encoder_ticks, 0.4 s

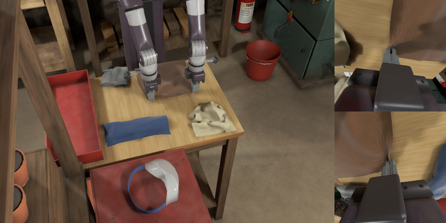R joints -11 81 3 62 1 36 -80, 542 -90 813, -3 0 -100, 100 1 -3, 3. L joints -9 76 13 56 1 37 -82, 546 108 816, -3 -1 -100, -100 0 3, 4. Torso joints 811. Base. Camera 1597 -250 1874, -66 14 -74, 24 97 -3
1919,2966,2087,2752,2057,2457,1141,3,1944,2914,2193,2684,2061,2466,1120,4,811,0,0,2048

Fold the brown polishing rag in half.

1919,2951,2093,2769,2059,2446,1140,1,1945,2903,2200,2697,2061,2458,1119,2,810,0,0,2048
